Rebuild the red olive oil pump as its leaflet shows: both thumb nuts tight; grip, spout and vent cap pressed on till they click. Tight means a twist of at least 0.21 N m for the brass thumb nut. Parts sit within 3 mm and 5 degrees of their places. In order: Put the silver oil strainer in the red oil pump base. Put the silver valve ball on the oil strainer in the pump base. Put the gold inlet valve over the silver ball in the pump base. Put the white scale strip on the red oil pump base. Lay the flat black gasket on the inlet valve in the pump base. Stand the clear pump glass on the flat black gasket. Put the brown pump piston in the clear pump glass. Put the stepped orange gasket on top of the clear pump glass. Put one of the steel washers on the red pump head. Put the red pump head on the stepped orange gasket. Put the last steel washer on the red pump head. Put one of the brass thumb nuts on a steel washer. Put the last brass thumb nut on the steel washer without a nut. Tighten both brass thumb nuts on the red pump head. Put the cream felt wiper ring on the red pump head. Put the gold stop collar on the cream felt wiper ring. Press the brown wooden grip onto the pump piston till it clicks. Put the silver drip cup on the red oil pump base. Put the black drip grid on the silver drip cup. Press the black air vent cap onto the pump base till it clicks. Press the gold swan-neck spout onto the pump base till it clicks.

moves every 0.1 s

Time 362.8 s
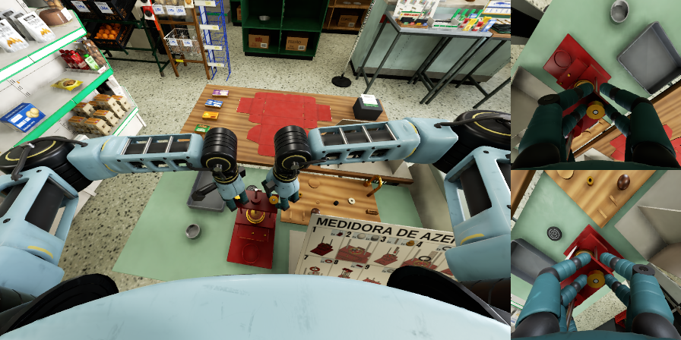C557 R519617301500600500550500413008t518487629i519511629m481519631r481481631e595553295 L484618301500600499450500587003t519511628i519492628m481481631r481519631e409564290

R503500490500563500500t500515492i500476486m500470484r500530484e503501498 L497499509500563500500t500488493i500519489m500528485r500472485
R501499489500563500500m500470484r500530484 L498499509500563500500t500490495i500515491m500530484r500470484
R499499489500563500500i500487492m500470484 L500499509501563499500m500531483r500470483
R498499489499563500500 L502499508501563499500
R496499490499563500500 L504498508501563500500
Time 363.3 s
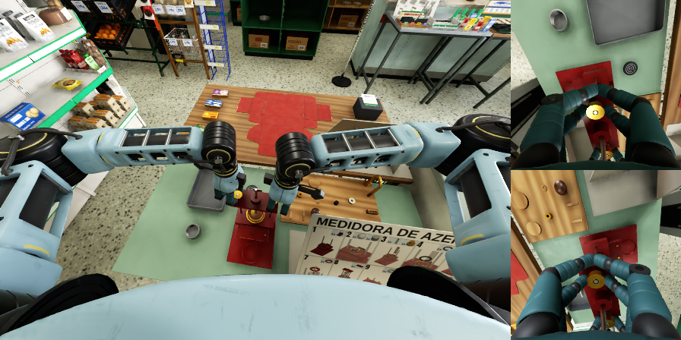C557 R519617297500600500456500410000t518493626i519503625m481518631r481482630e596554294 L484618305500600500544500590000t519508627i519497625m481482631r481518631e409560291

R494499490500563500500 L506498507500564500500
R492499492500564500500m500470484 L507498505500564500500
R492499493500560500500 L508498504500560499500
R494499495499542500500 L506498502501541499500
R497499497
